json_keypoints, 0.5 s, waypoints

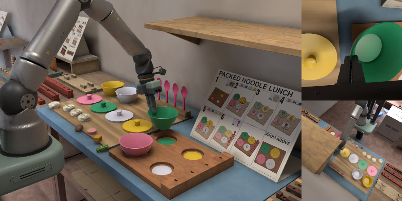R 560 -6 110, 2 -26 -96, 7 -96 27, 2. Base. Camera -239 -1023 650, 57 74 -36, 79 -62 -2
{"arm": {"points": [557.6, 25.2, 225.9, 559.3, 4.1, 107.2, 560.8, -17.1, 113.1]}, "base": [0.0, 0.0, 0.000]}

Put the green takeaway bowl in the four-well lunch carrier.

{"arm": {"points": [543.5, -22.8, 199.0, 543.6, -45.3, 80.7, 543.9, -64.6, 86.1]}, "base": [0.0, 0.2, 0.000]}
